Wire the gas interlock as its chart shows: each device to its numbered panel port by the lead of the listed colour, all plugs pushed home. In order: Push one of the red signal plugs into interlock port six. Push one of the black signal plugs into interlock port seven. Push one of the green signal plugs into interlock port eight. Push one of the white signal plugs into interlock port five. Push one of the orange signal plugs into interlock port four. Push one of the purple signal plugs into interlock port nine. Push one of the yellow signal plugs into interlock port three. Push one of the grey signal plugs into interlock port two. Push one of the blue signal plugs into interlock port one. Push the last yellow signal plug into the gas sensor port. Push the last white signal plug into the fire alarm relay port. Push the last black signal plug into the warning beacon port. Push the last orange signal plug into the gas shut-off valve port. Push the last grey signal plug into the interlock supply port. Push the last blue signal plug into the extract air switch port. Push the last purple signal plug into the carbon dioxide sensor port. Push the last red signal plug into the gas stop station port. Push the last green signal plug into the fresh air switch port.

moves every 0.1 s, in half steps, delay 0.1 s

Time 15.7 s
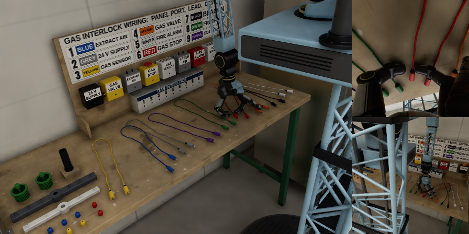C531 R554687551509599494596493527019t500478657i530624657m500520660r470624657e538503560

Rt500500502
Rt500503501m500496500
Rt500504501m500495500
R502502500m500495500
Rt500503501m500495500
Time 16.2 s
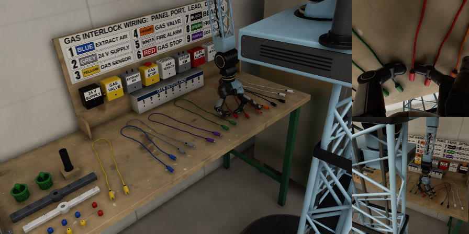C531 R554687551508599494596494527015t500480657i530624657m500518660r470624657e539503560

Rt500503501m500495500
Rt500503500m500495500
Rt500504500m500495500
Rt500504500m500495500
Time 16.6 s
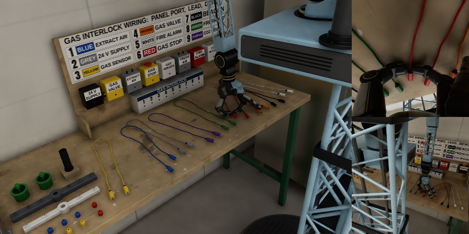C531 R554687551509599494596493527006t500483658i530624657m500512660r470624657e539503560

R500498498t500504500m500496500
R500492498t500501499m500496498
R500484500t500506496i500495504m500488492r500495504
R500474500t500509494i500493506m500483489r500493506
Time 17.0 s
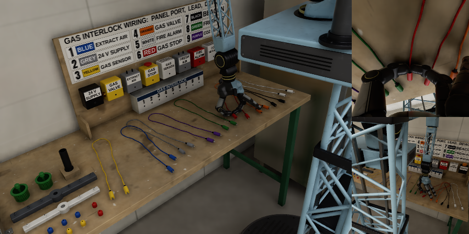C531 R554687550509599494596493527001t500486658i530624657m500510661r470624657e538502560

R500468500t500506497i500493506m500489494r500493506
R500466500t500503499i500492506m500494497r500492506
R500472500i500492506m500495498r500492506
R500478500
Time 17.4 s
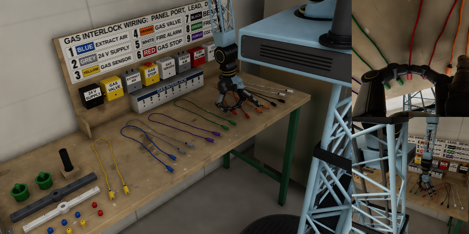C531 R554680550509599494596493527000t500486658i530615665m500508660r470615664e539494558

R500488500i500495503r500495503
hold
hold
hold
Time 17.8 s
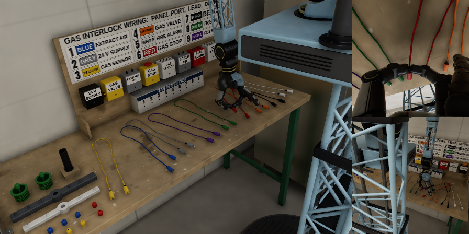C531 R554678550509599494596493527000t500486658i530609669m500508661r470609669e539493558

Ri500512492r500511492
hold
Ri500511491r500511491
Ri500506494r500508493
Ri500506495
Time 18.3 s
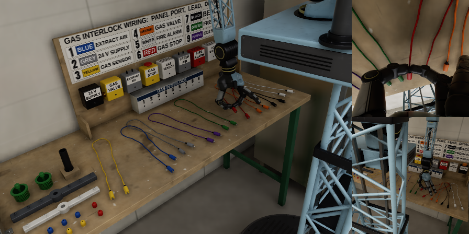C531 R554678550509599494596493527000t500486658i530620661m500508661r470619661e539493558

Rr500502498
Rr500501500
hold
hold
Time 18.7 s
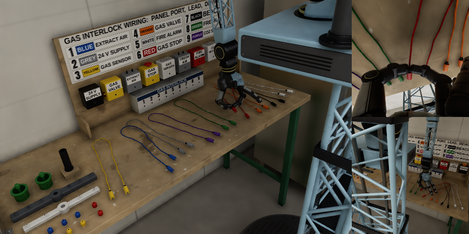C531 R554678550509599494596493527000t500486658i530626656m500508661r470624657e539493558

R498490502500486500500
R496478502500472500500
R493468505500458498500
R491464505500446496500
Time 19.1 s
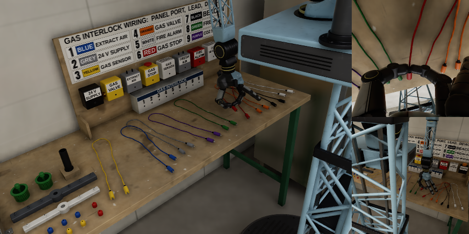C531 R553675551509599495593493536000t500486658i530626656m500508661r470624658e538491557

R485460510498434496500
R482460514498428496500
R478462517496426497500
R476468517496426497500
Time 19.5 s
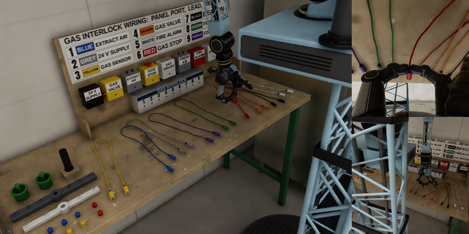C531 R551667553513599499567492574000t500486658i530626656m500508661r470624658e530483549

R472472522494426499500
R472476522494428499500
R471480526494428501500
R467484526494428503500e523482507
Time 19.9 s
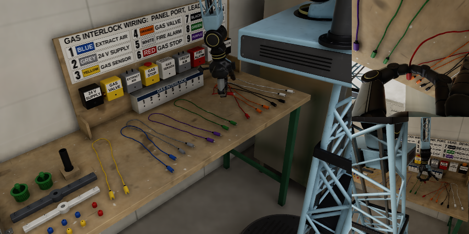C531 R545661557514599502518495598000t500486658i530626656m500508661r470624658e528477544

R467488526494428503500e534486518
R463492531493420505500e539488523
R458494535493414507500e544492527
R458498535495416509500e550498532
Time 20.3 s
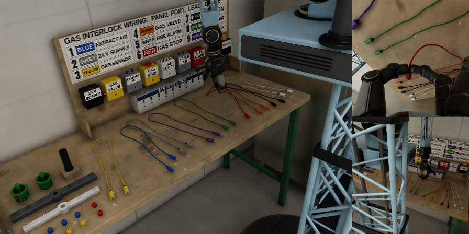C531 R539659562510599504469499595000t500486658i530626656m500508661r470624658e533475546

R462502533497422510500e552504534
R465506530497426512500e559510539
R465510530499430512500e564518543
R466512532499432512500e576524547
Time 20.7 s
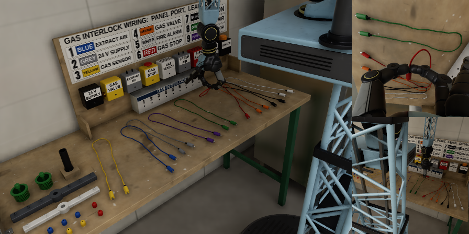C531 R530659569501600504421498561000t500486658i530626656m500508661r470624658e544475554

R469514528501436510500e582532548
R471514528501438510500e586536548
R473516527501440510500e586544546
R473518527501444510500e584550542
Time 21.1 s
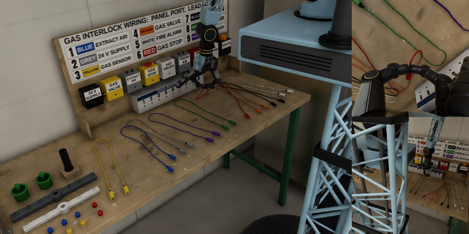C531 R522662576491600503401491512000t500486658i530626656m500508661r470624658e566484566

R475520523501446508500e583556538
R477520523501446508500e583562534
R479522523503446508500e586574532
R479524525503446508500
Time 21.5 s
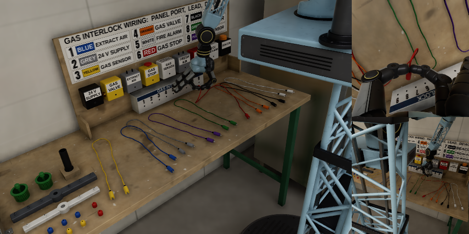C531 R517666580486599499404486476000t500486658i530626656m500508661r470624658e579494572

R481524525501446506500
R479524523500446504500
R479530523502456504500
R479536525502472504500
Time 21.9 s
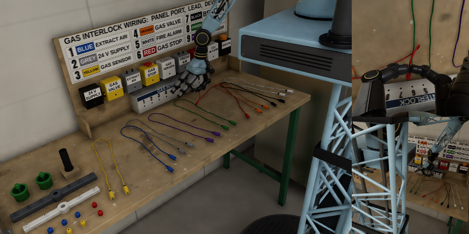C531 R513671585483598494421483441000t500486658i530626656m500508661r470624658e593510577

R481534525500488502500
R484524518e498540502
R485514512502500502500
R489510505
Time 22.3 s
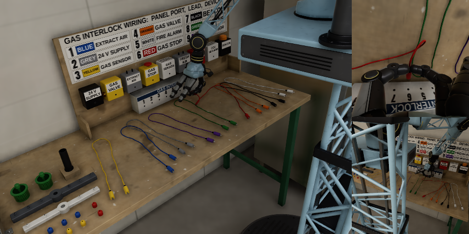C531 R509677590483598492430482431000t500486658i530626656m500508661r470624658e594521578

R493506505
R497504504
R498502502
hold
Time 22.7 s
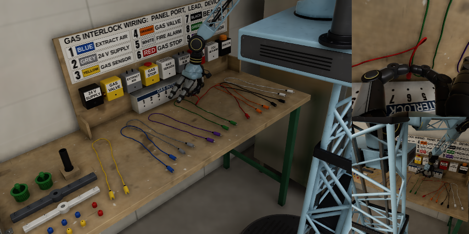C531 R507679591482598493430483431000t500486658i530626656m500508661r470624658e593523578

hold
R500500500500498500500
hold
hold
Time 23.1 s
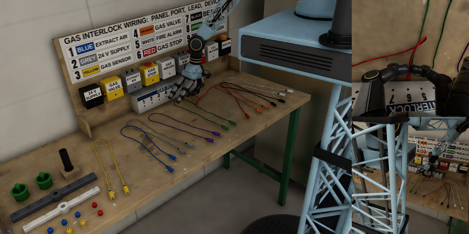C531 R507679591482598493431483430000t500486658i530626656m500508661r470624658e592523578

R498500500
R495496505
R489490511
R482486520
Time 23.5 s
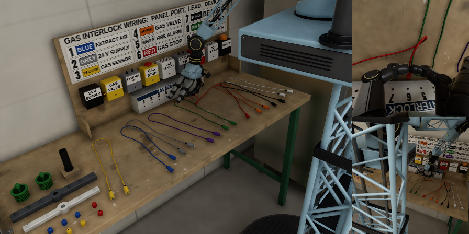C531 R506679592482598493431483430000t500486658i530626656m500508661r470624658e592523578

R477488525
R479492523
R482498518
R487500512
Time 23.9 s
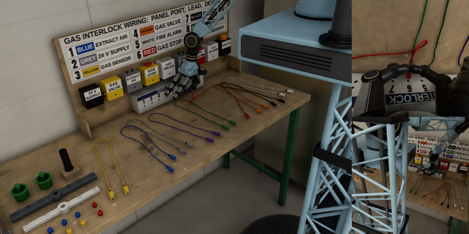C531 R502677597482598493431483430000t500486658i530626656m500508661r470624658e591524577

R491502507
R493504505
R493506507
hold
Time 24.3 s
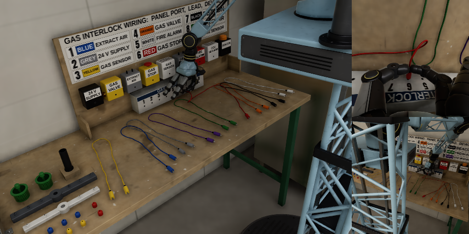C531 R500677598482598493431483430000t500486658i530626656m500508661r470624658e589526577

R497500504
hold
hold
hold
R496502498e500506500
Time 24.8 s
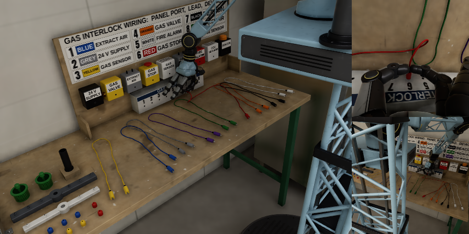C531 R500678599482598493431483430000t500486658i530626656m500508661r470624658e589527577

R496506497e500508500
R496508497e496512500
R496506498
R496500500
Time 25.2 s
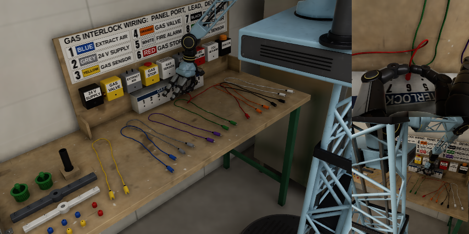C531 R499679598482598493431483430000t500486658i530626656m500508661r470624658e589528577

R495500505
R493500509
R491498511
R492496513r500502498
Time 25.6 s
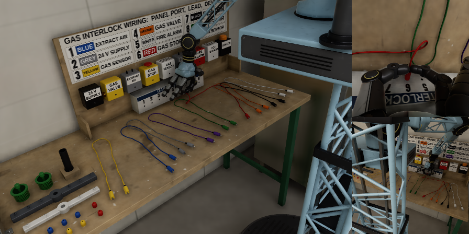C531 R498679598482598493431483430000t500486658i530626656m500508661r470624658e588529577

R490496513
hold
hold
hold
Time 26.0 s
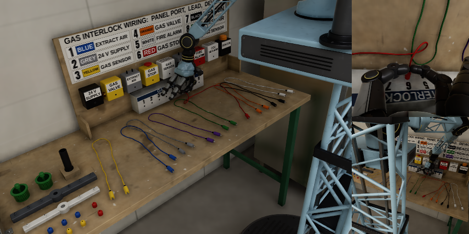C531 R497679599483598493431483430000t500485658i530626656m500508661r470626656e588529577

hold
R493500507
R493500509
R493500509
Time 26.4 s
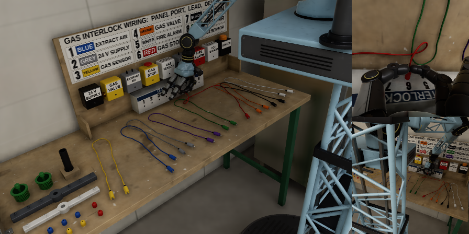C531 R497679600483598493430483430000t500485658i530626656m500508661r470626656e588530577

R493498509
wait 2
R496498502
R502498498
R502500498
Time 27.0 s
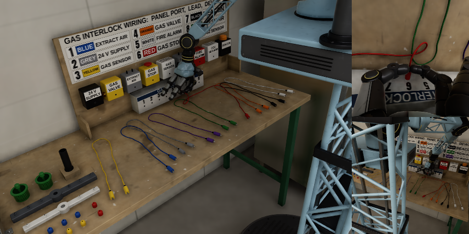C531 R497679600482598493430483430000t500485658i530626656m500508661r470626656e588530577

hold
hold
Rt500501499i500499501m500503499r500499501
R502500500t500498499m500508499
Rt500495499m500512499
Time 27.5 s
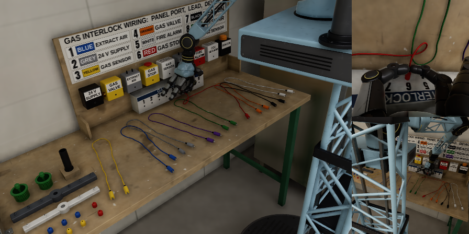C531 R497679599482598493431483430000t500485658i530626656m500508660r470626656e588529577

R500498498t500494500m500509500
Rt500496500m500504500
Rm500500501
hold
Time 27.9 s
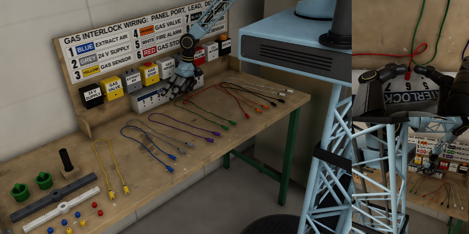C531 R497679599482598493431483430014t500481657i530625657m500518660r470625657e588529577

Rm500499500
Rm500499500
hold
R502498498
R509484491
R518468484498504500500
R532456478498518500500
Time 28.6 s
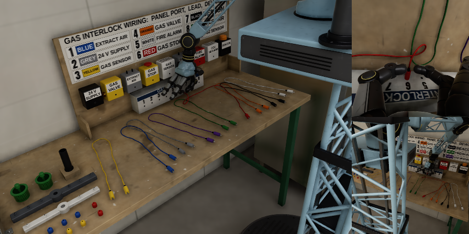C531 R499677598482598493431483430014t500480657i530625657m500517660r470625657e588527577

R541454475498536500500e524428499
R547458474496550498500e513418494
R549464476496558498500e497416490
R552468480496562498500
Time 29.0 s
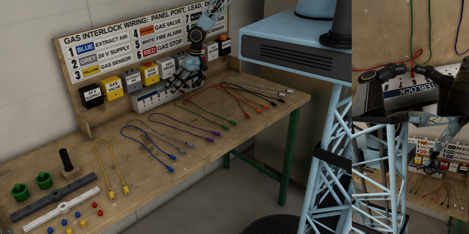C531 R508668593481598497414482453014t500480657i530625657m500517660r470625657e592512577

R556470479494564499500
R566474478494566497500e457410475
R574476477492570497500e436410468
R578476476491574495500
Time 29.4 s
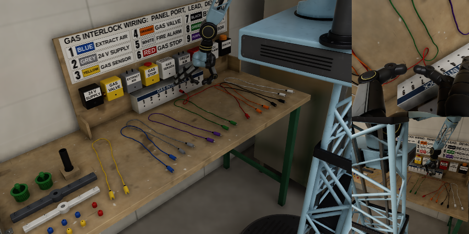C531 R521662589482598502402482499014t500480657i530625657m500517660r470625657e586493573

R584478478491576493500
R588480477493574491500
R590486479493574491500
R588488479493574491500
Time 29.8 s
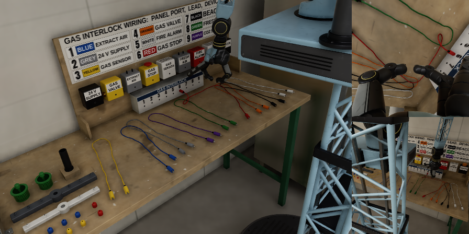C531 R541657584488599505420487559014t500480657i530625657m500517660r470625657e569475563

R592492479493574491500
R592494479495574489500
R592498479497574488500
R588500479499574488500
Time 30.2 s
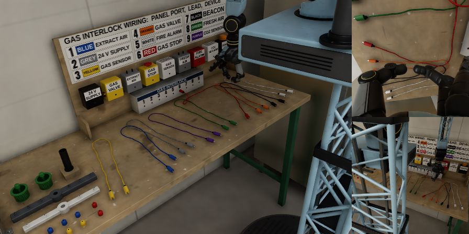C531 R558656580496600505456494590014t500480657i530625657m500517660r470625657e568472562

R588502479499572490500
R586504481499572490500
R584508482501574490500
R578508482501574490500
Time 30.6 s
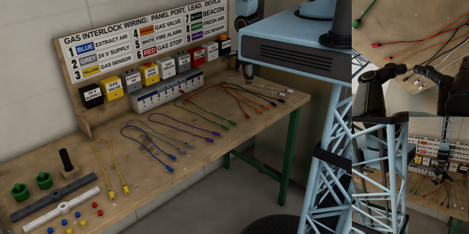C531 R578656576506600503510496599014t500480657i530625657m500517660r470625657e568472561

R572510483503574492500
R570512483503574492500
R566516482503574494500
R556516483503574496500
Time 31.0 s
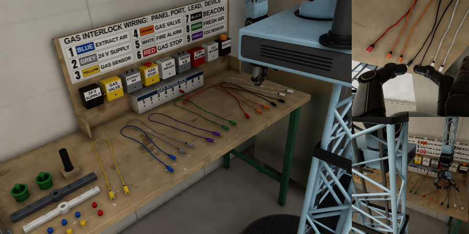C531 R593659573513599500561492579014t500480657i530625657m500517660r470625657e571475564

R550518484503574496500
R540518485502572496500
R531518486502566498500
R521514489502556500500
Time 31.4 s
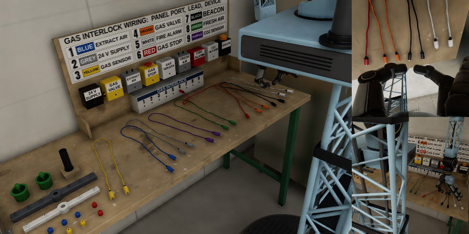C531 R603663569514599495593489536014t500480657i530625657m500517660r470625657e579479567

R515512490502542500500
R507508495500528500500
R502504498500514500500
hold
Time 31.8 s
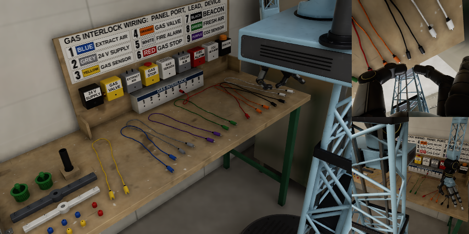C531 R606665568512599492599489508014t500480657i530625657m500517660r470625657e585481569

hold
hold
R498514504
R497532506
R495552511
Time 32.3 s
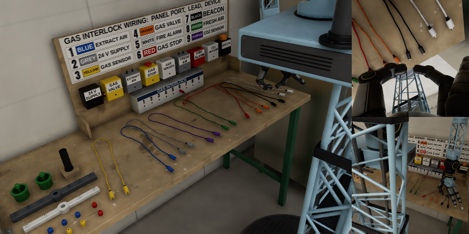C531 R606667568512599492599489508014t500480657i530625657m500517660r470625657e585484570

R494564513500502502500
R495568509
R497564504
R496550502
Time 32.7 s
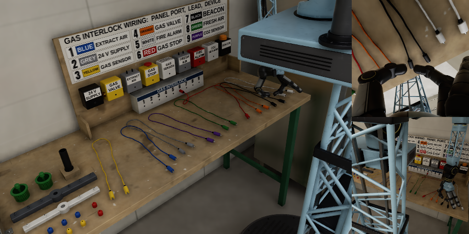C531 R605678570511599491599489507014t500480657i530625657m500517660r470625657e585494573

R498534502
R500518500
R502508500
R500502500
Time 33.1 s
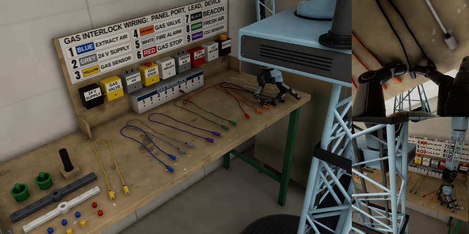C531 R605687571511599491599490507014t500480657i530625657m500517660r470625657e585502575

hold
hold
hold
hold
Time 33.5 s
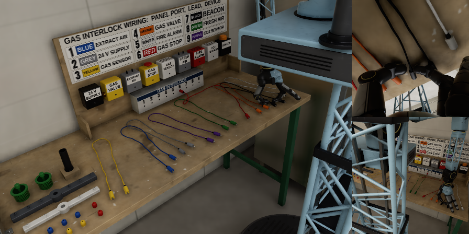C531 R605687571511599492599490507014t500480657i530625657m500517660r470625657e586503575

Rt500503500m500496500
Rt500505500m500495500
Rm500495500
Rt500504500m500495500
Rt500503500m500495500
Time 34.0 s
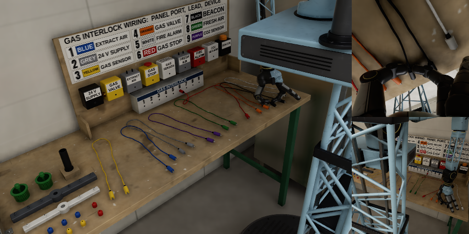C531 R605687571511599492599490507006t500484657i530625657m500513660r470625657e586503575

Rt500503501m500495500
Rt500501500m500498500
Rt500503499i500498501m500494497r500497502
Rt500503498i500497503r500495504
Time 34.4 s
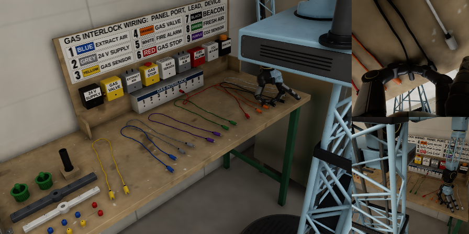C531 R605687571511599492599490507001t500486658i530625657m500510661r470625657e586503575

Ri500495504r500494505
Rt500503498i500494505m500495497r500495504
Rt500503498i500496503m500494497r500495504
R500496500t500504498i500500499m500493496r500495504
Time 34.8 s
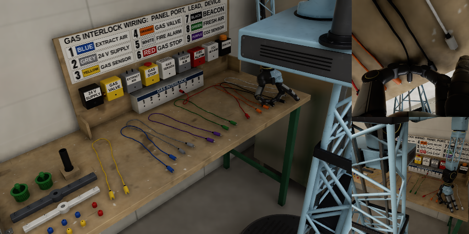C531 R605687571511599492599490507000t500486658i530618663m500508660r470619661e586503575

R500492500i500503498r500495504
R500484500t500505497m500492495r500495504
R500474500i500503498m500491495r500495503
R500466500
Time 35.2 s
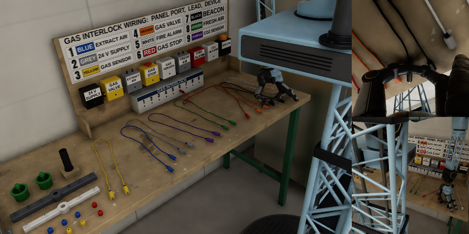C531 R605685571511599492599490507000t500487658i530615666m500508660r470613666e586501575

R500466500t500506497i500499500m500490494r500496502
R500472498t500507497m500489494r500497502
R500478500t500507496i500498501m500489493r500497502
R500488498t500508496i500494504m500488493r500496502
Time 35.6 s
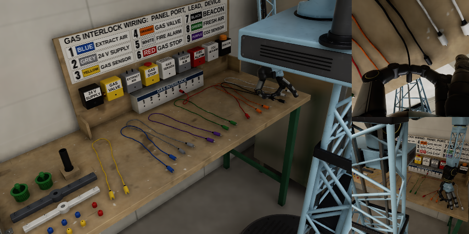C531 R605679571511599492599490507000t500487658i530614665m500507660r470609669e585494573

R500494500t500508495i500492505m500487492r500496502
Rt500509495i500492505m500486491r500496502
Ri500493504m500485491r500497502
Rt500510494i500494504m500484490r500497502
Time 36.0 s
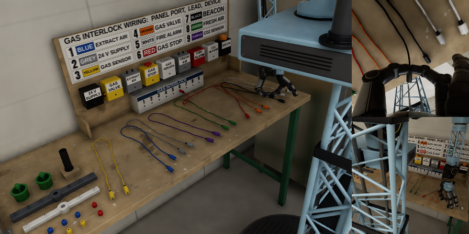C531 R605677571511599492599490507000t500487658i530607670m500507660r470604671e585493573

Ri500512492r500511493
Ri500512492
Ri500512492r500512492
Ri500511491r500511492
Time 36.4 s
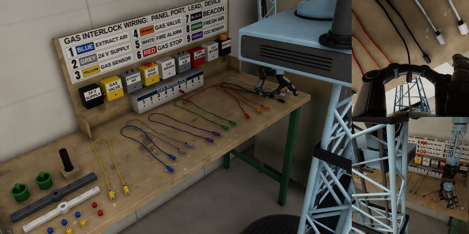C531 R605677571511599492599490507000t500487658i530612667m500507660r470610668e585493573

Ri500511491r500509493
hold
Rr500505496
hold
